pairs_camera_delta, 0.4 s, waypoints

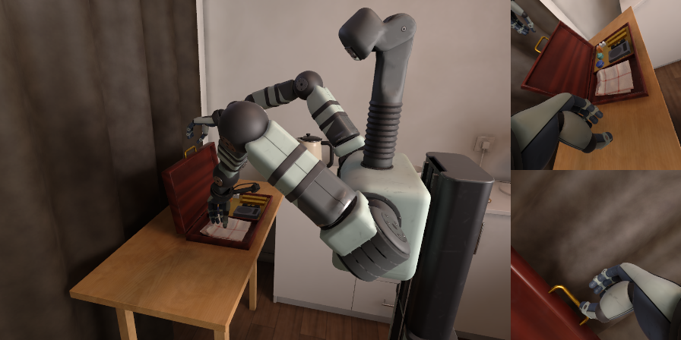R -236 -122 1237, -44 80 41, -86 -51 5, 26, tips 12 20 104, 18 59 105, 3 59 106, -11 59 102. L -99 157 971, 4 96 26, 43 22 -88, 26, tips 12 -20 104, 18 -59 106, 3 -59 105, -11 -59 102. Base. Camera 637, 1 -94 -34

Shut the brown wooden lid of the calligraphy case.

R: position x=-18 y=+38 z=+18 rotation rx=+0.4 ry=+0.1 rz=-0.2 thumb thumb_x=+0 thumb_y=+0 thumb_z=+0 index index_x=+0 index_y=+0 index_z=+0 middle middle_x=+0 middle_y=+0 middle_z=+0 ring ring_x=+0 ring_y=+0 ring_z=+0 | L: position x=+0 y=+0 z=+0 grip=-1 thumb thumb_x=+0 thumb_y=+0 thumb_z=+1 index index_x=+0 index_y=+0 index_z=+0 middle middle_x=+0 middle_y=+0 middle_z=+0 ring ring_x=+0 ring_y=+0 ring_z=+0 | base forward=+0 left=+0 turn_left=+0.0
